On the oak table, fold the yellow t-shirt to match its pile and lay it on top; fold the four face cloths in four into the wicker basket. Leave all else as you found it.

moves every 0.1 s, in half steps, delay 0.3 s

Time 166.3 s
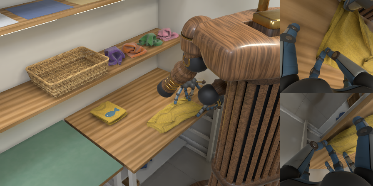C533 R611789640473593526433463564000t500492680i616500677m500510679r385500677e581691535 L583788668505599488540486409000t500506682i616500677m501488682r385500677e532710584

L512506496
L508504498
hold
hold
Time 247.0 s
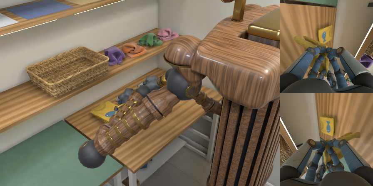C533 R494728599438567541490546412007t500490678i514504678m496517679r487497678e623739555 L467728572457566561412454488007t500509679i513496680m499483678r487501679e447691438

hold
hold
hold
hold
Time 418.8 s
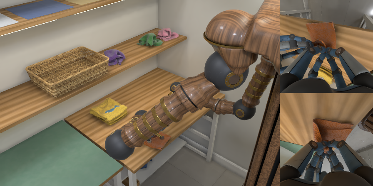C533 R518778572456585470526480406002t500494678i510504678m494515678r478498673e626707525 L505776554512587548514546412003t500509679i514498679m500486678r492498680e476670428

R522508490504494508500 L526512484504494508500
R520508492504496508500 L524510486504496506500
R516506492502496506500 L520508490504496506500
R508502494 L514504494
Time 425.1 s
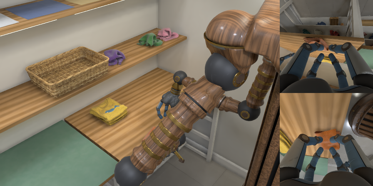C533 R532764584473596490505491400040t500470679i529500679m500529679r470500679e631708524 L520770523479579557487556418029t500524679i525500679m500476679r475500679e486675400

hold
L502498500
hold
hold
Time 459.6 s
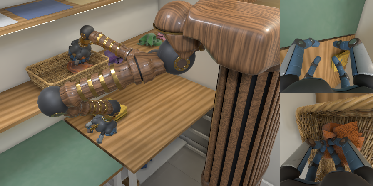C533 R393687636457580542491543410008t500487677i519501677m501515677r489497677e516653562 L434754541464586535407465491070t500544679i545500679m500455679r455500679e422630443

Rt500500501i501500501m500501501r499500501
Rt500503500
R504498500i499500500
hold
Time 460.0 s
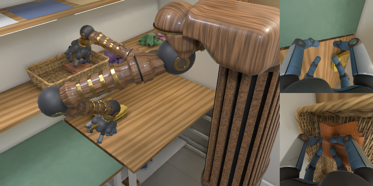C533 R393687637457580542491543410043t500468679i530500679m500530679r469501678e516653562 L434754541464586535407465491070t500544679i545500679m500455679r455500679e422630443

R504498500
R504500500
hold
hold
R504498500
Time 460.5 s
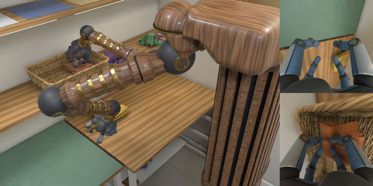C533 R393687637457580542491543410039t500471679i529500679m500529679r471500679e515653562 L434754541464586535407465491070t500544679i545500679m500455679r455500679e422630443

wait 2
R508486496502500502500
R514472490502500504500
R518464484504500506500
R522460484506500506500e506516478
R526460482506500506500
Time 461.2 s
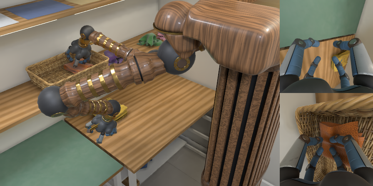C533 R393687636457580542491543410039t500471679i529500679m500529679r471500679e516653562 L434754541464586535407465491070t500544679i545500679m500455679r455500679e422630443

R528458478508500508500
R534460476510500510500
R538460472510500510500
R544462470510502510500
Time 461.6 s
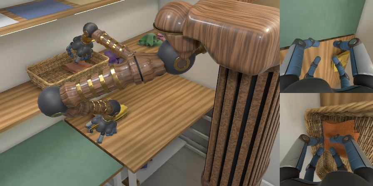C533 R397678633453576545489546412039t500471679i529500679m500529679r471500679e519659556 L434754541464586535407465491070t500544679i545500679m500455679r455500679e422630443

R548464468510502510500
R550466468508500508500
R552466466506500506500e524528476
R552468466
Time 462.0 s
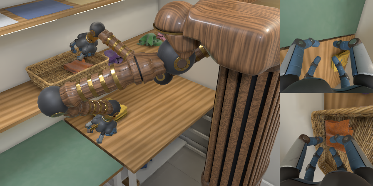C533 R404669627447568551486551415039t500471679i529500679m500529679r471500679e525669550 L434754541464586535407465491070t500544679i545500679m500455679r455500679e422630443

R552470466502500502500
R552470470
R552472470502500500500
R548474472
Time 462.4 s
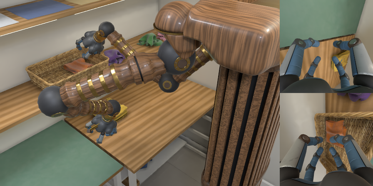C533 R415662619444563554483555418039t500471679i529500679m500529679r471500679e532677545 L434754541464586535407465491070t500544679i545500679m500455679r455500679e421630443

R542478476500502500500
R538480480500502500500e506504486
R532484484
R518490490
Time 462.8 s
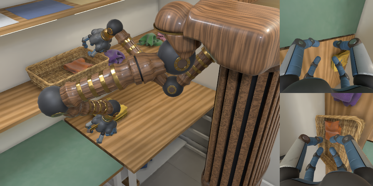C533 R425656612443562554483556419039t500471679i529500679m500529679r471500679e537682543 L434754541464586535407465491070t500544679i545500679m500455679r455500679e421630443

R508496498
hold
hold
hold
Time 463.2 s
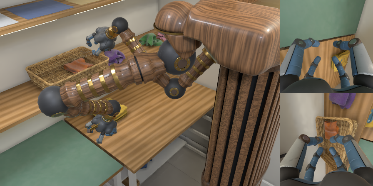C533 R431653609443561555482556419039t500471679i529500679m500529679r471500679e539683541 L434754541464586535407465491070t500544679i545500679m500455679r455500679e422630443

R520496504t500498500i502500500m500502500r498500500
R538496510498500498500t500494500i506500500m500505500r495500500
R550498516r495500500
R554500518498500498500
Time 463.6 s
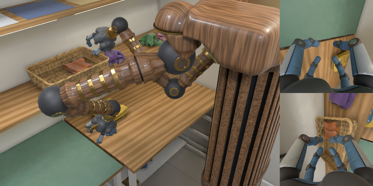C533 R431653609443562555482556419039t500471679i529500679m500529679r471500679e539683541 L434754541464586535407465491070t500544679i545500679m500455679r455500679e422630443

R558500520496500496500
R560500522496500496500
R564504526496500494500e510508508
R566506528494500494500
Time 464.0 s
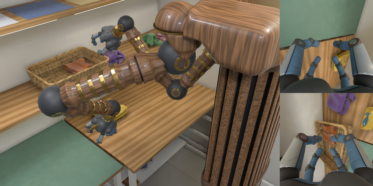C533 R440653612444563554483555418049t500465679i534500679m500534679r466500679e542686542 L434754541464586535407465491070t500544679i545500679m500455679r455500679e422630443

R566508530494500494500
R564512534494502494500
R558518536492502492500
R554524538492500492500
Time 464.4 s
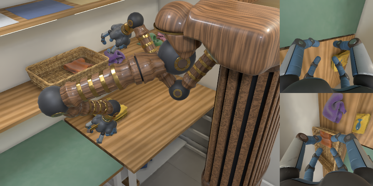C533 R454654617446567551485553416050t500465679i535500679m500534679r466500679e546688545 L434754541464586535407465491070t500544679i545500679m500455679r455500679e422630443

R546530540492500492500
R542532540492500492500e504502514
R536534538492500492500
R532534536492500492500
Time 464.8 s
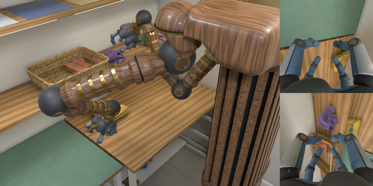C533 R466658625450572548488549414050t500465679i535500679m500534679r466500679e549690549 L434754541464586535407465491070t500544679i545500679m500455679r455500679e422630443

R528532536494502492500
R524528532494500492500
R522526526494500494500
R518520522496500496500
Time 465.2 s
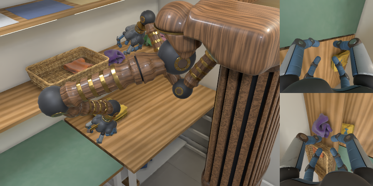C533 R474666633454578543490544411050t500465679i535500679m500534679r466500679e551691553 L434754541464586535407465491070t500544679i545500679m500455679r455500679e422630443

R512512512498500498500
R506502504
hold
hold
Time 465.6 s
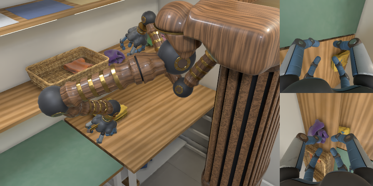C533 R478672639458581540492541409050t500465679i535500679m500534679r466500679e552692556 L434754541464586535407465491070t500544679i545500679m500455679r455500679e421630443

R494506500498506500500t500504500i497500500m500496500r503500500
R486514500494512498500t500506500i495500500m500494500r505500500
R480518500492516498500t500506500i495500500r505500500
R476522502492518498500t500505500i495500500m500495500r505500500
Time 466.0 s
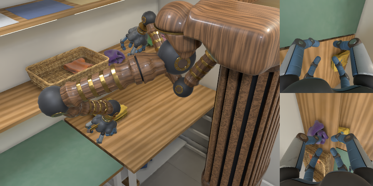C533 R478673640459582540492541409049t500465679i535500679m500534679r466500679e552692556 L434754541464586535407465491070t500544679i545500679m500455679r455500679e422630443

R474524504490518496500t500503499i496500499m500495498r504500499
R474526504488520494500t500509496i488500495m500487494r512500495e464474496
R474526508488520494500t500502499i498500499m500497499r502500499e460470498
R472524510488520492500t500499501i501500501m500503501r499500501
